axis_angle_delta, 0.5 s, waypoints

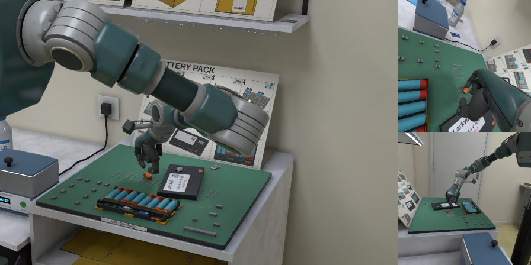R 469 -101 51, 2 -6 -100, 59 81 -3, 15, tips 17 26 106, 17 68 108, 6 44 74, -10 40 66, -21 39 59. Base. Camera -780 -725 677, 88 34 -34, 37 -93 4

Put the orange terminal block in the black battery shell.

position: 3.6 1.5 -1.3; rotation: -0.30 0.15 -0.94 9.7; gripper: 1.5; thumb: 0.0 0.0 0.0; index: 0.0 0.0 0.0; middle: 0.0 0.0 0.0; ring: 0.0 0.0 0.0; little: 0.0 0.0 0.0
base: 0.0 0.0 0.0
